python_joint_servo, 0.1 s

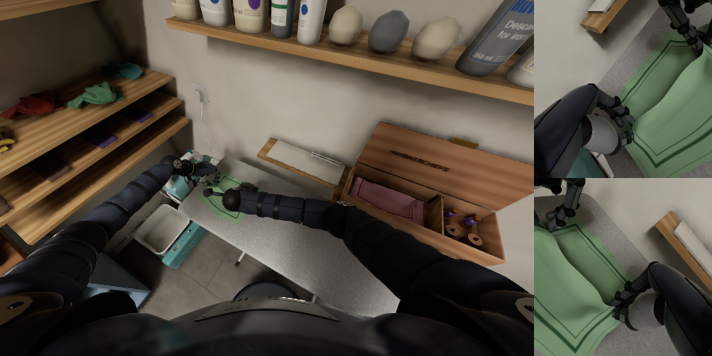R joints 45 -2 -85 74 7 -84 93, 493 94 924, 0 0 -100, 98 -22 0, 0, tips 15 36 125, 25 49 125, 6 50 126, -10 43 56, -22 42 51. L joints 36 38 -47 69 76 -48 -42, 584 249 922, 0 0 -100, -66 75 0, 10, tips 15 -35 124, 25 -59 126, 6 -60 125, -10 -42 60, -22 -40 53. Torso joints 901. Base. Head 0 54. Camera 123 0 1603, 58 0 -81, 0 -100 0
right.servo_j([0.778, -0.035, -1.481, 1.288, 0.129, -1.467, 1.630])
right.gripper.move(0.000)
right.move_thumb(0.015, 0.036, 0.125)
right.move_index(0.025, 0.049, 0.125)
right.move_middle(0.006, 0.050, 0.126)
right.move_ring(-0.010, 0.043, 0.056)
right.move_little(-0.022, 0.042, 0.051)
left.servo_j([0.621, 0.671, -0.819, 1.205, 1.326, -0.839, -0.726])
left.gripper.move(0.010)
left.move_thumb(0.015, -0.035, 0.124)
left.move_index(0.025, -0.059, 0.126)
left.move_middle(0.006, -0.060, 0.125)
left.move_ring(-0.010, -0.042, 0.060)
left.move_little(-0.022, -0.040, 0.053)
torso.move(0.901)
base.move(0.000, 0.000, 0.000)
head.move(0.000, 0.949)

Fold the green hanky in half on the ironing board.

right.move_thumb(0.016, 0.051, 0.120)
right.move_index(0.022, 0.043, 0.123)
right.move_middle(0.006, 0.043, 0.123)
left.servo_j([0.620, 0.667, -0.819, 1.197, 1.328, -0.836, -0.734])
left.gripper.move(0.038)
left.move_thumb(0.015, -0.020, 0.124)
left.move_index(0.024, -0.073, 0.126)
left.move_middle(0.006, -0.074, 0.125)
left.move_ring(-0.010, -0.040, 0.065)
left.move_little(-0.021, -0.039, 0.056)
